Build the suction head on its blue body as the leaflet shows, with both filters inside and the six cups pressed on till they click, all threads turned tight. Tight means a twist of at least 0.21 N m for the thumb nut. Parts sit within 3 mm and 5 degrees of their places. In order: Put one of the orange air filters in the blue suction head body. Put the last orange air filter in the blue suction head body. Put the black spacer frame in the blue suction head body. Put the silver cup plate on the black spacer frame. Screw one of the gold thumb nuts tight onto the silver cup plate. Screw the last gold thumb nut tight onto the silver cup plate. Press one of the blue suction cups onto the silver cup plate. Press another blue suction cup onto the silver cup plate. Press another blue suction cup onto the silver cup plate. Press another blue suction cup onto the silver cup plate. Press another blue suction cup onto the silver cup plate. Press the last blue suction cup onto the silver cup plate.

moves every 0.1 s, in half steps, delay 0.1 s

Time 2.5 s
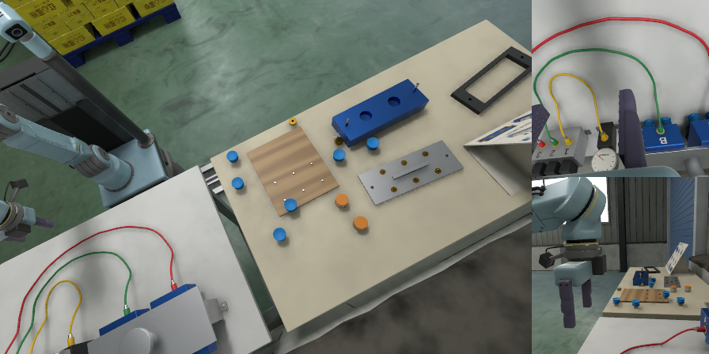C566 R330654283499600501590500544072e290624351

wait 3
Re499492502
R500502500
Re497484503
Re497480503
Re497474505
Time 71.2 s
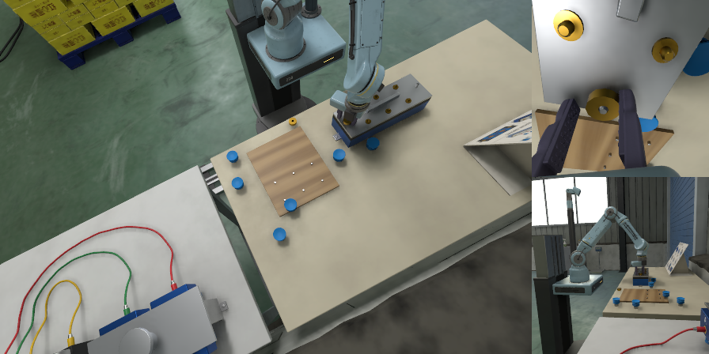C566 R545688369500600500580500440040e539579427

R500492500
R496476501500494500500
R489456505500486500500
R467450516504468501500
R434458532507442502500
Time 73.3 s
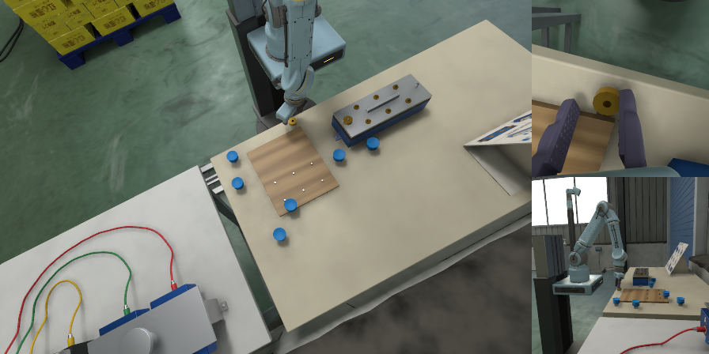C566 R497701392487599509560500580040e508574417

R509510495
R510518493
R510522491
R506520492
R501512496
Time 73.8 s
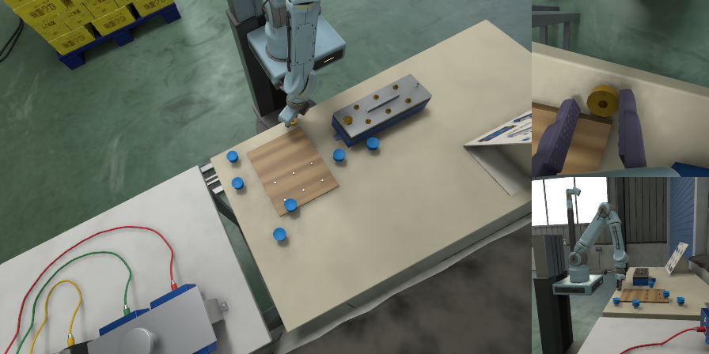C566 R499705390487599509560500580040e510577413

hold
hold
R500500500500500500460
hold
hold
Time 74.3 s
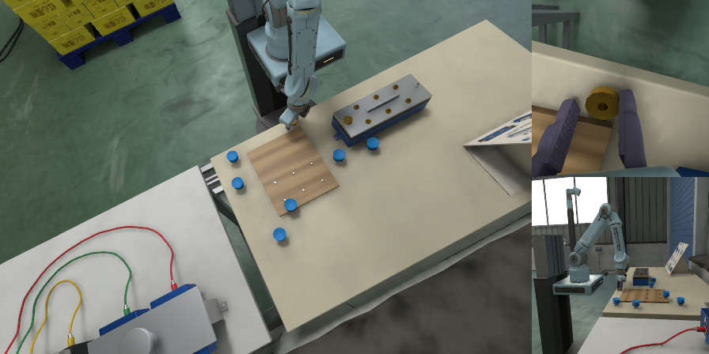C566 R499705390487599509560500580036e510578412

hold
hold
hold
hold
hold
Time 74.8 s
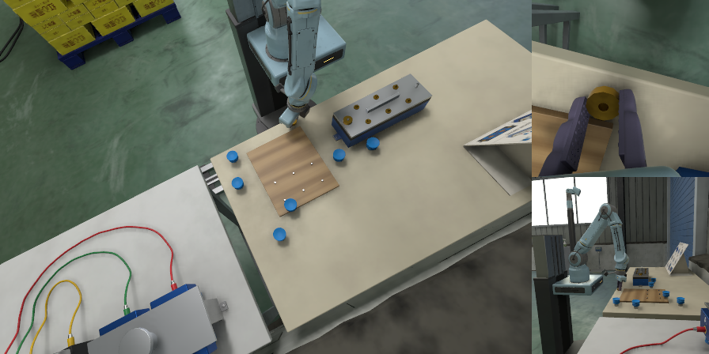C566 R499706390487599509560500580029e510578412

R502490501
R507478502500496500500
R526456505500482500500
R550436506500466500500
R578420511500450500500
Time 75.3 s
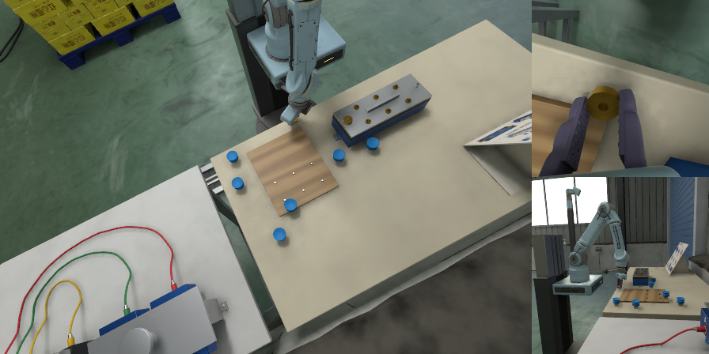C566 R503699391487599508552500585029e512572421

R598416513500436500500e522456589
R606428515501430502500
R611446516501428502500
R613468517502426499500
R618486518502424499500
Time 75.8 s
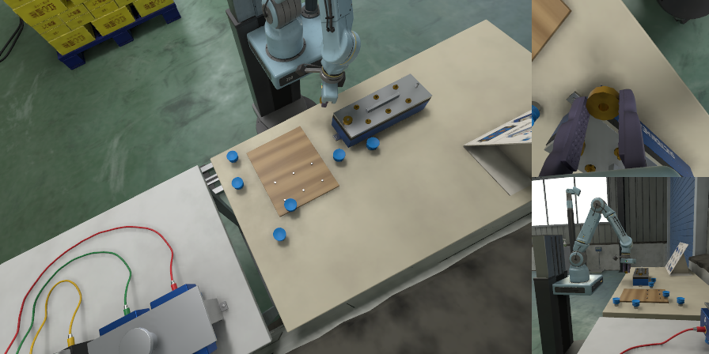C566 R530680394484599499493500600029e517564439

R622498517500422500500
R622500517500422500500
R622500517501422498500
R622500517501422498500
R621500515500422500500
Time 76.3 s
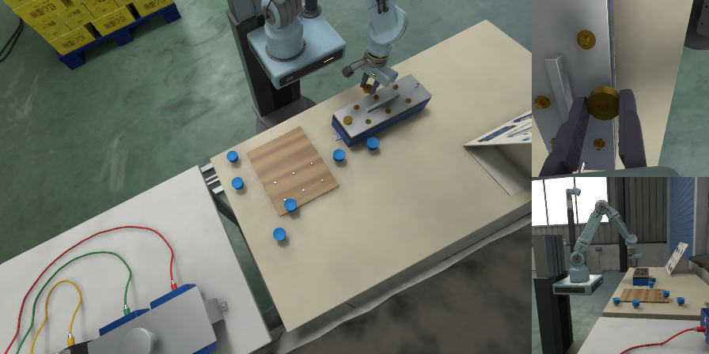C566 R563679398489599490427499569029e528568438

R620500517500422500500
R613502517499428498500
R600502515499436498500
R572502510500454500500
R541504505500474500500
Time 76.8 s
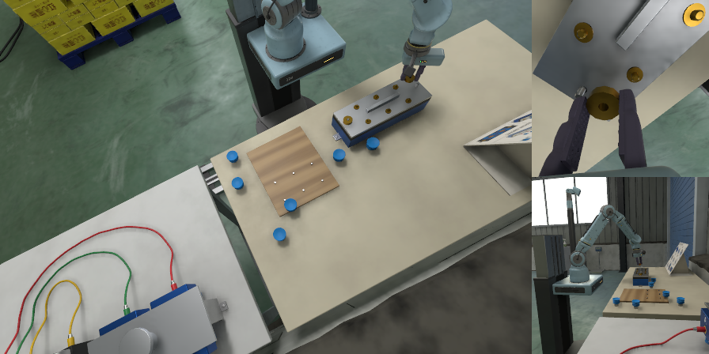C566 R593680402497599485400499509029e538575433

R515506502501490498500
R504504499
R499502498500500500500
hold
hold
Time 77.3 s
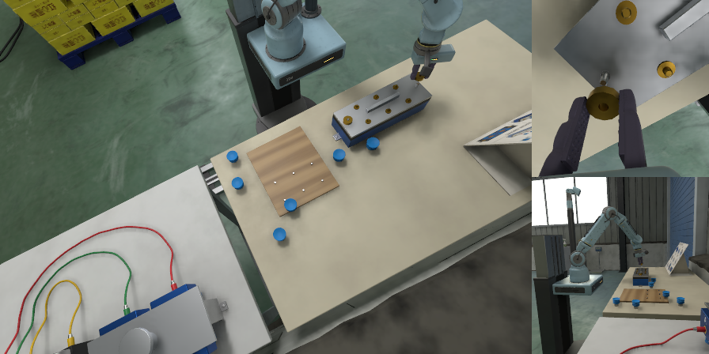C566 R596681402499599485400499501029e539576432

R499504496
R500506492
R501510489
R501512489
R502516491
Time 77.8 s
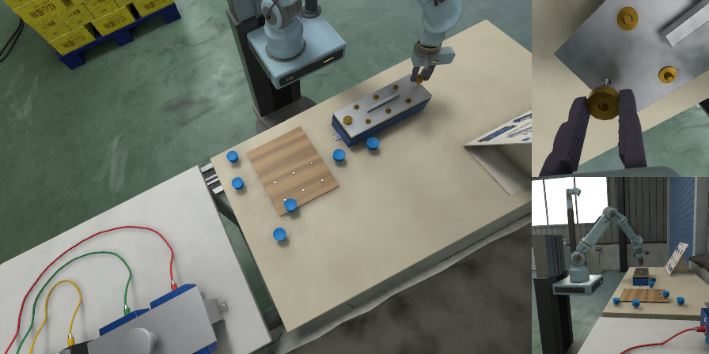C566 R596682400499599485400499501029e540577431

R501518496
R500516500
R500514500500504500500
R501508502500528500500
R502502508500558500500
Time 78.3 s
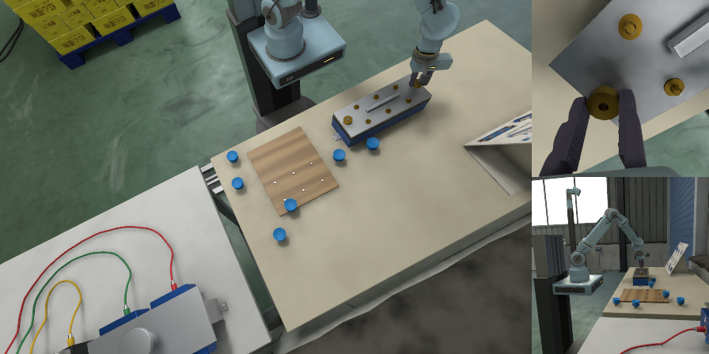C566 R596686400499599485400499503029e542579430

R503502510500588500500
R506502513500608500500e536510531
R508502512502614499500e537512527
R511502509502614499500
R510502507500598500500
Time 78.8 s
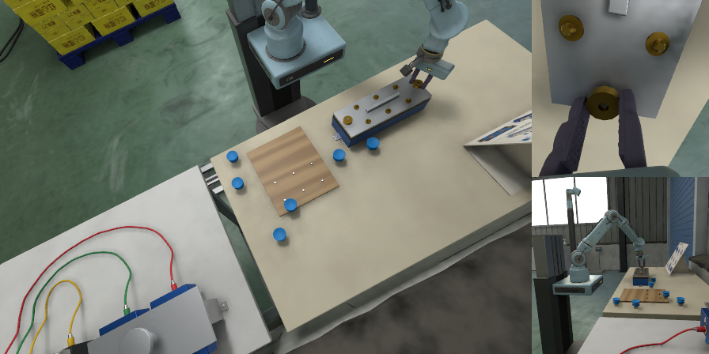C566 R598686402487599492441499581029e551582437

R509502504500576500500
R505502503502544499500
hold
R500502500500502500500
hold
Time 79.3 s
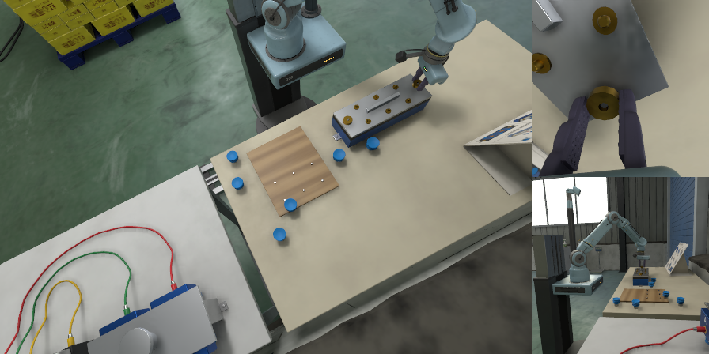C566 R599686403485599498484500599029e554583438

hold
R500502500500500500511
hold
hold
hold
R502500499
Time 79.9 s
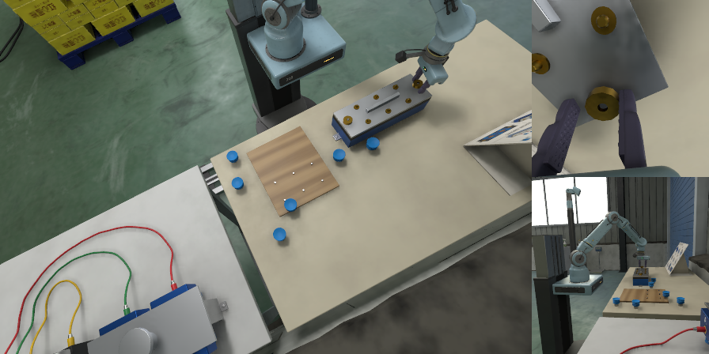C566 R599687403485599498484499599040e554583438

R510500499
R518502499
R529502492498500494500
R530502481501500489500
R521500465502500487500
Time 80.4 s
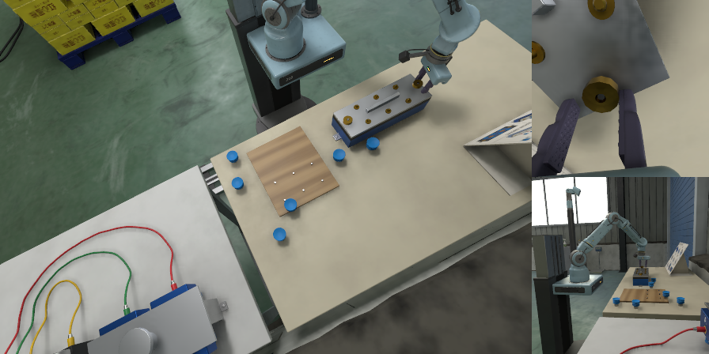C566 R604687403487599498484500599040e555585436

R506502457500500485500
R489502462500500485500
R473502470502500487500
R458502479
R453502497
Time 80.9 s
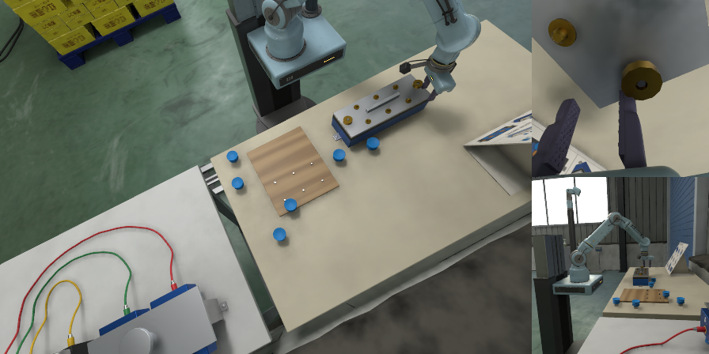C566 R602687394500600500485500599040e549584430

R466498512
R470500525
R484500538
R499500540
R516500535
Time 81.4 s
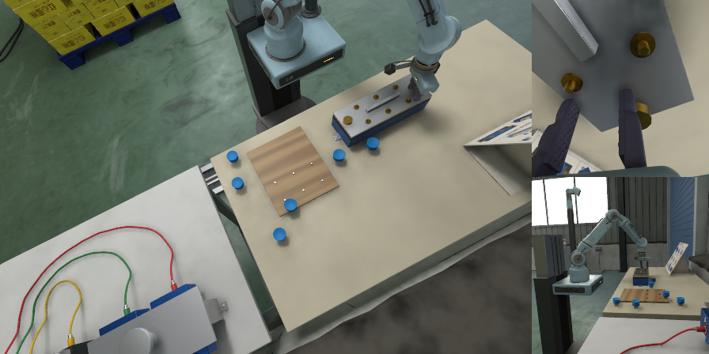C566 R595687399499600500484500599040e546580433

R531500528
R542500515
R542500502499500498500
R533500486
R525500472
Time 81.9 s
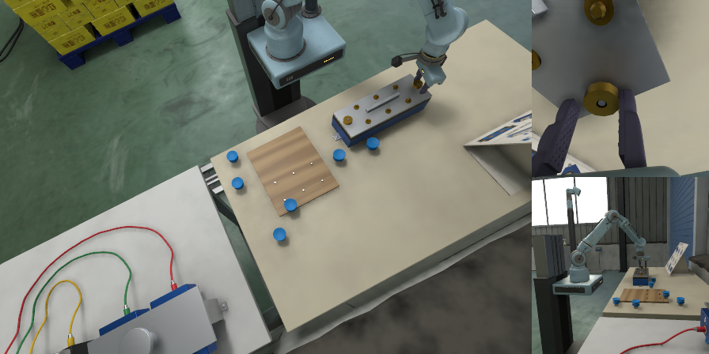C566 R603687403500600500484500599040e551582434

R511500459
R496500457
R480500466
R464502475
R453502489
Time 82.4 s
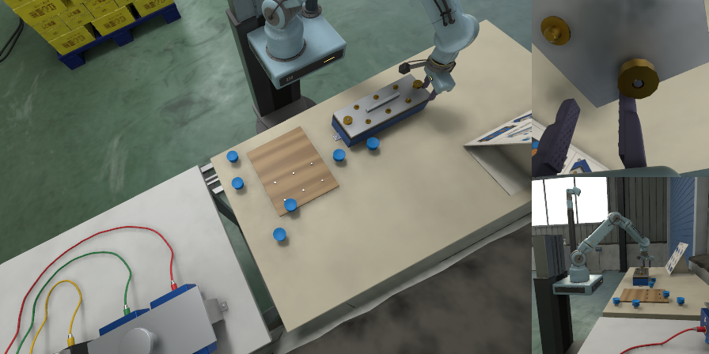C566 R604688394501600500484501599040e550584430

R456502505
R466500520
R475502534
R493502542
R507500540
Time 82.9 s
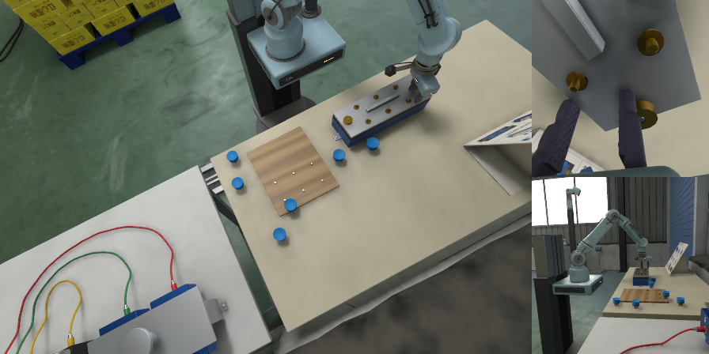C566 R595688398500600499484501599040e546580432

R524500533
R540500524
R545500506
R536500494
R529500479
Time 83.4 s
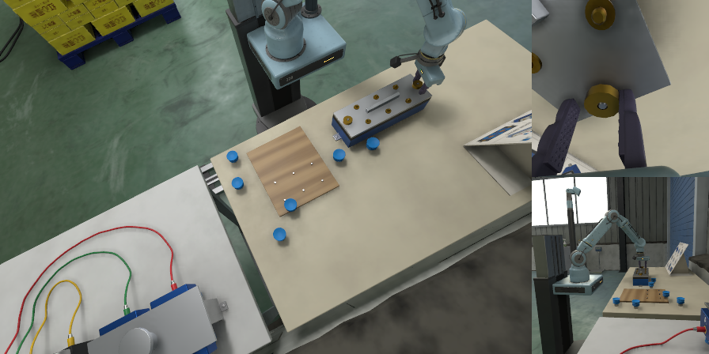C566 R602688404500600500484500599040e550582434

R519500465
R500500458
R487500462
R471500471
R457502481
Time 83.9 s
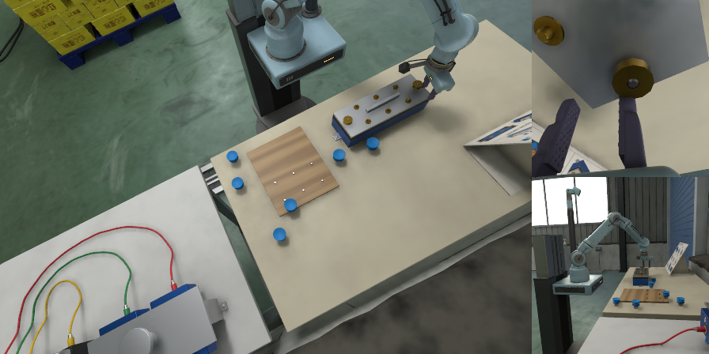C566 R605688395501600500484500599040e550585430

R454502501
R462500513
R470500527
R482500539
R502500541
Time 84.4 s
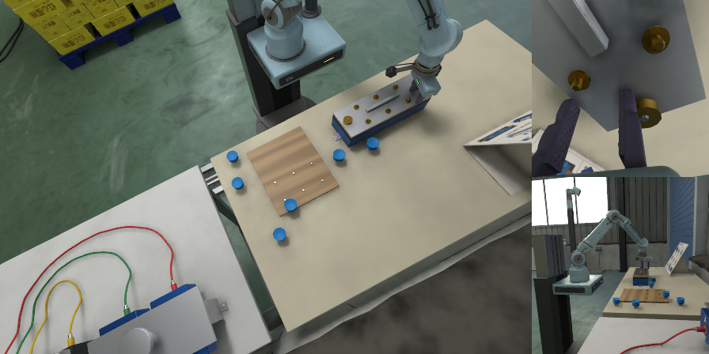C566 R595688397500600500484500599040e546580431

R517500537
R528500525
R529500512499498498484e516508512
R515500502
R504500501500500500500
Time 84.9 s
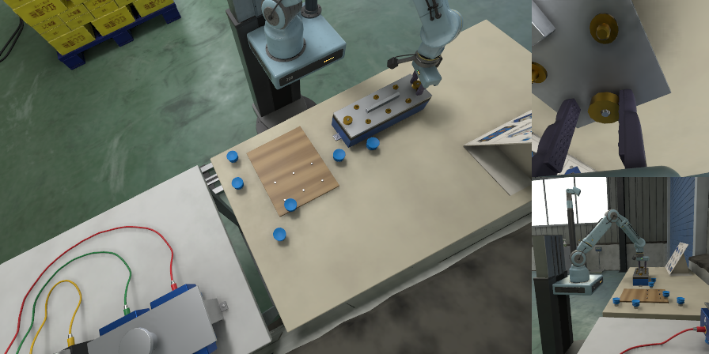C566 R599688403500600499484501599032e548581435

R500500500
R500500500500500500492
hold
hold
R500500500500500500504
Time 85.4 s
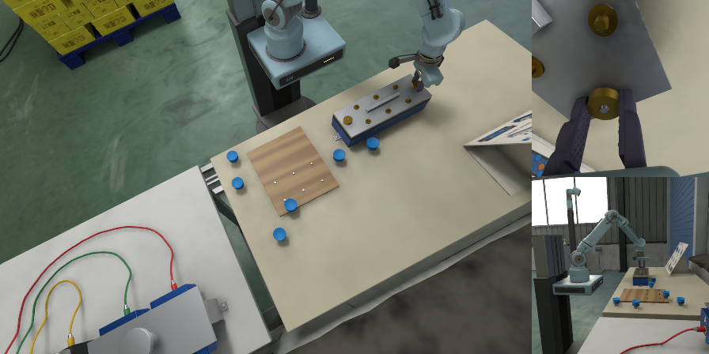C566 R599688403500600499484501599027e549581435

hold
hold
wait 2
R502500501502528499500
R506500500502558499500
R510500499502584499500
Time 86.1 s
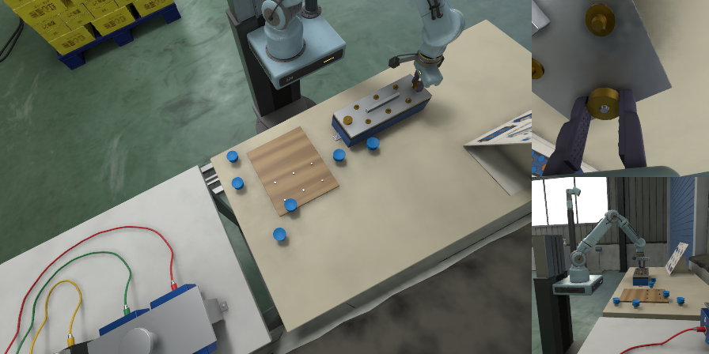C566 R600688403500600500498500600027e550581437

R512500497502600499500
R511500495502608499500
R510500493502608499500
R508500491502608499500
R505500490502608499500
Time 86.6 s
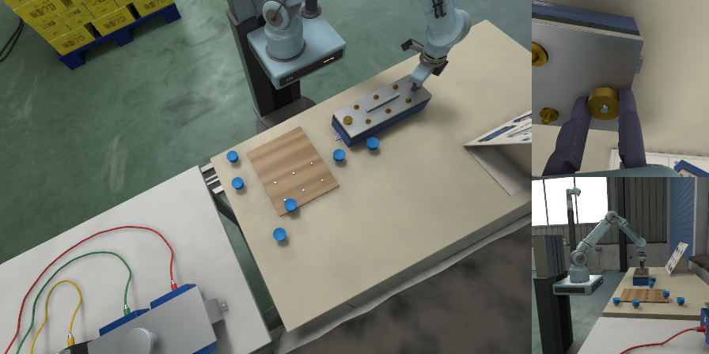C566 R603688402500600499581501559027e557583444

R503500489502608499500
R500500487504610499500e529516529
R499500488502610499500
R497500488502610499500
R493500490502610499500
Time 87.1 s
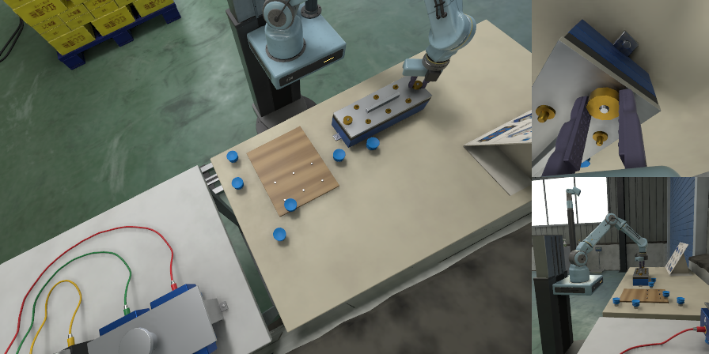C566 R603688398500600500592500461027e565588452

R491500492502608499500
R490502495500608500500
R488502495500606500500
R487502498500594500492
R488502501502574499490
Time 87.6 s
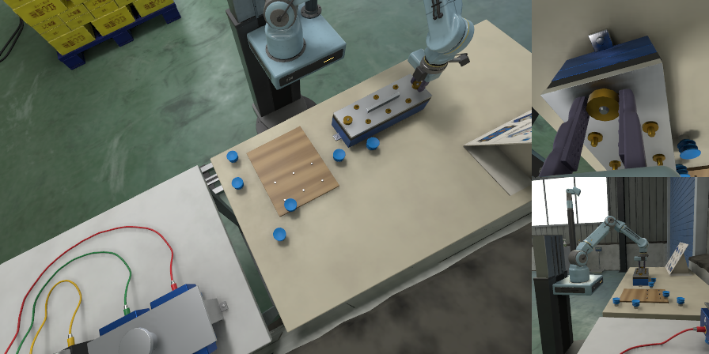C566 R601688396500600500519500402030e571593459

R495502504502542499490
R499502502500516500490
hold
hold
hold
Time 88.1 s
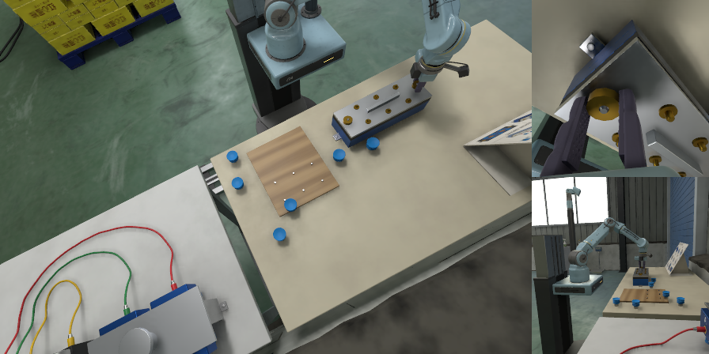C566 R600688396501600500492500400028e573594461

hold
R499502502501498502511
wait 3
R501498502
R500494500
R491480492500494500500
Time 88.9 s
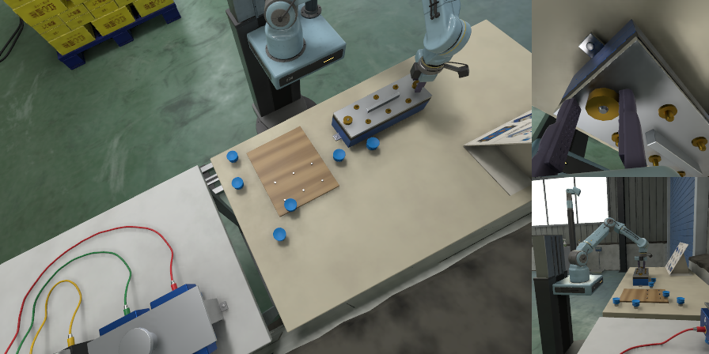C566 R600688396500600500492500400039e573594461

R475460478500488500500
R452452456500480500504
R430462437500468500500
R416476425500460500504
R408488419500458500500
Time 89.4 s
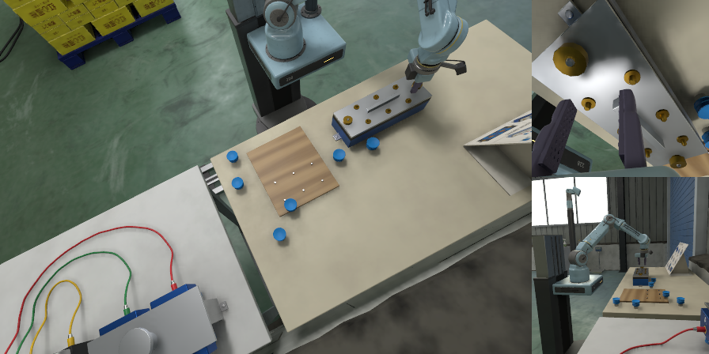C566 R588679386500600500512500401045e563586451

R403496416500456500503
R403500416500456500500e456492427
R403500416498456501500
R406502419498458501500
R406510419498458501503
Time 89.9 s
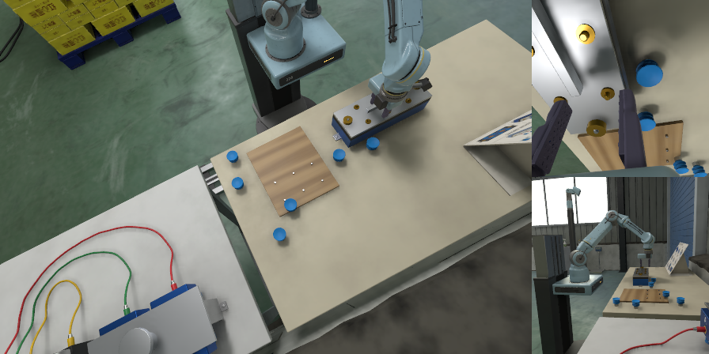C566 R561678364500600500551500414048e549583431

R409526422500458500500
R425548434501466502500
R441566448498474501500
R463568467498482501500
R483550484
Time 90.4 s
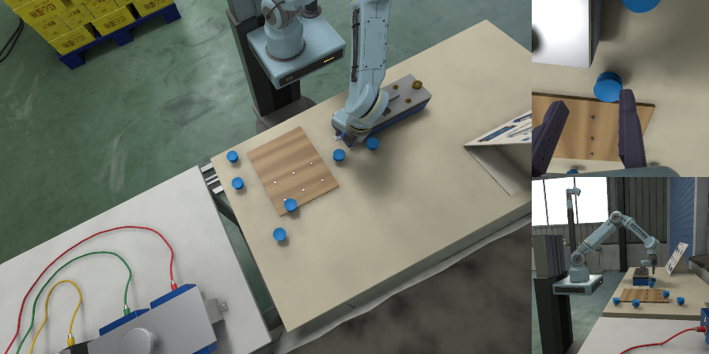C566 R540690347500600500575500434051e540591412

R497528497
R500512500500500500500
hold
hold
hold
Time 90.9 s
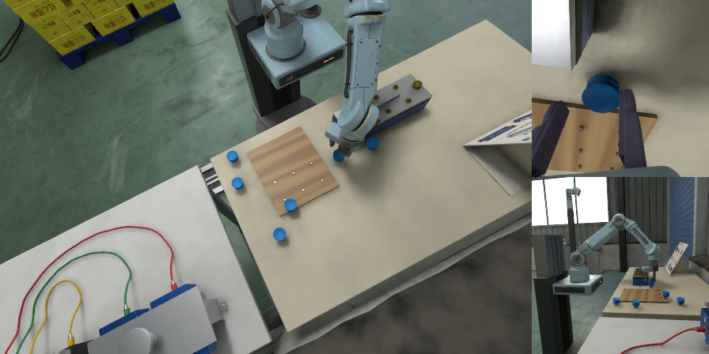C566 R539695345500600500576500436051e540593410

R497504497
R494512493
R493524492
R493534492
R496530495
R498520499500500500490
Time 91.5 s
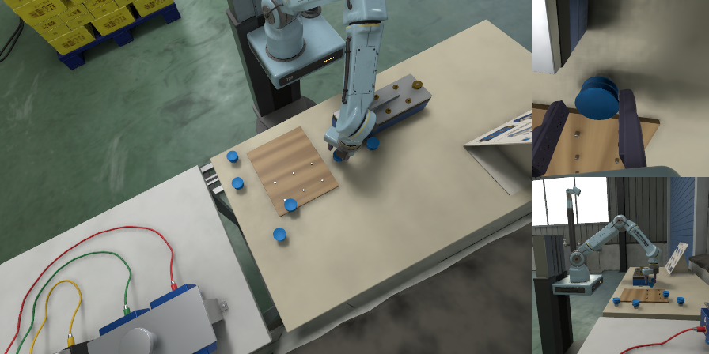C566 R538701344500600500576500436051e540597406

R493512506
R488506510
R492502509
R497500503
hold
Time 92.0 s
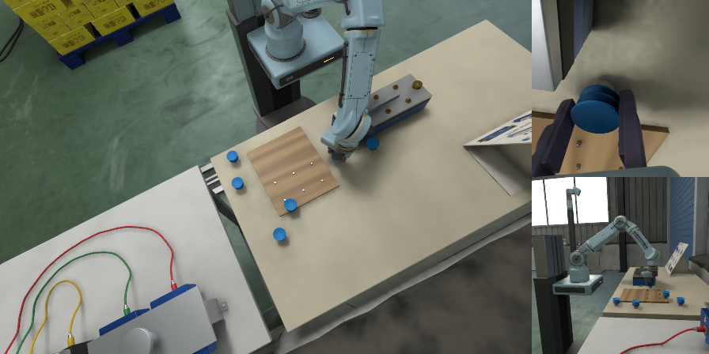C566 R536703345500600500576500436041e539597406

R500500500500500500484
hold
hold
hold
hold
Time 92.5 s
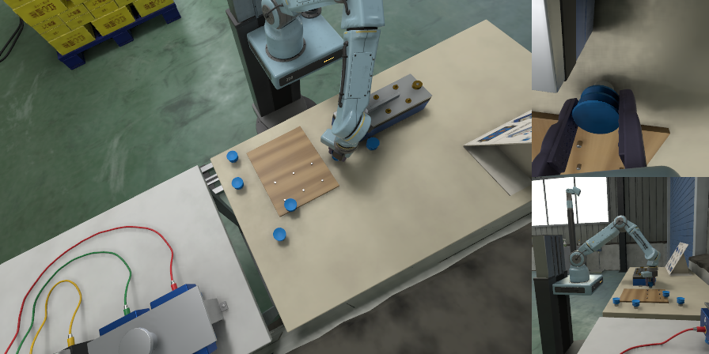C566 R536703345500600500577500436035e539597406

hold
R500500500500500500491
hold
R500500500500500500494
hold
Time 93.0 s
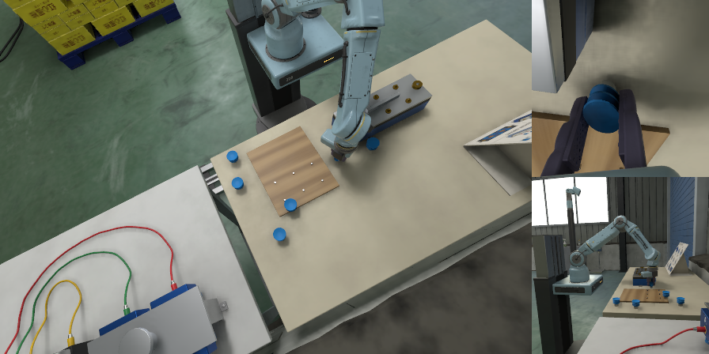C566 R536703345500600500577500436027e539597406

hold
hold
hold
R500500500500500500507
hold
hold
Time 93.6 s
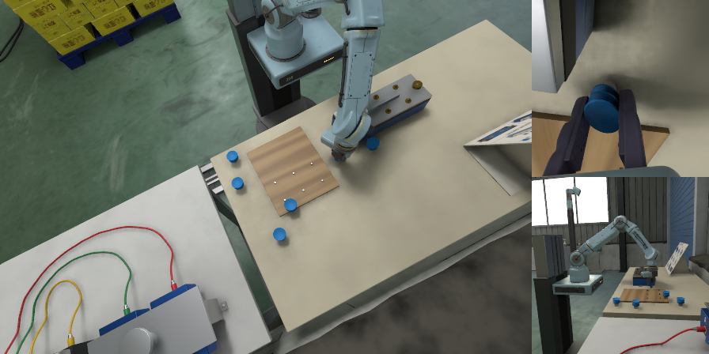C566 R536703345500600500577500436027e539597406

R500490500
R500476500
R501454502
R504434505500498500500
R518418518500490500500
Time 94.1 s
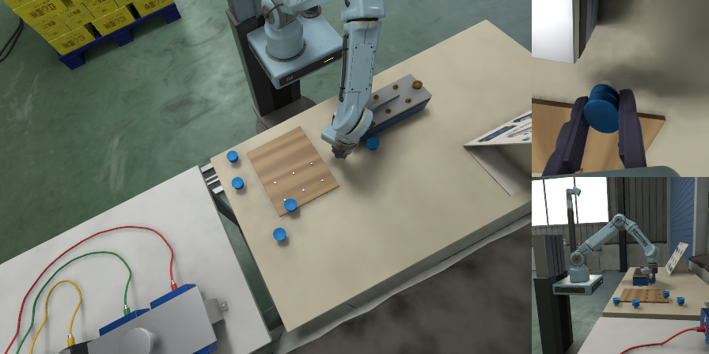C566 R537694346500600500577500436027e538592410

R537416533500482500500
R559430554501472502500
R576450569501462502500
R579476573501460502500
R571492567502464501500
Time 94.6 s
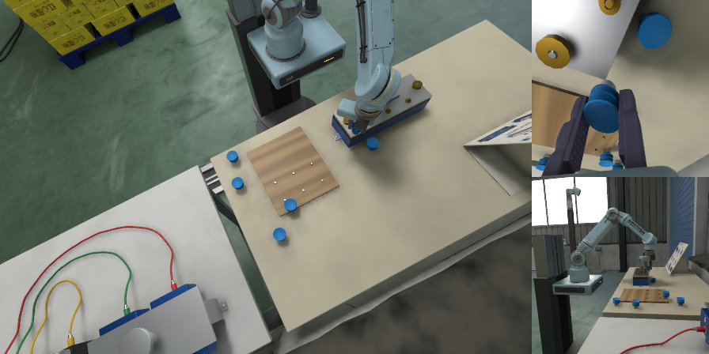C566 R553678360499600500592501460027e540580426

R551502548502476499500
R529506527500486500500
R512504511500494500500
R505504503
R500502500
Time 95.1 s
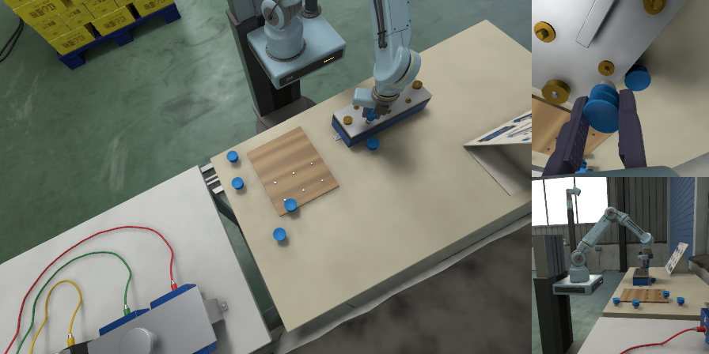C566 R561679367499600501596501472027e542579430

hold
hold
hold
R501502504
R503506510502498501500
R504508513
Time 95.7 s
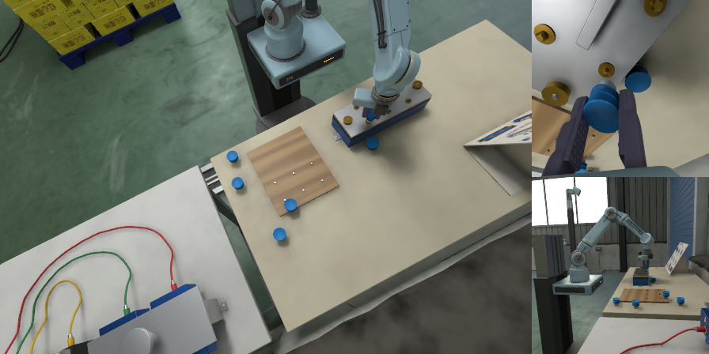C566 R561679368499600501596502472027e542579430

R503508512501500502500
R502506508
R502506501501500502505
R504506499
R506506498500500500490
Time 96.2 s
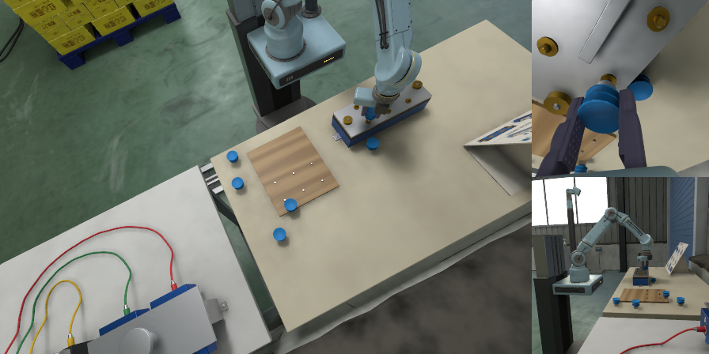C566 R561681369497600502596503472031e543579430

R504506499500500500490
R502508499500500500490
R500512500500500500490e508508500
R501516502e510510497
R501520502e508510493
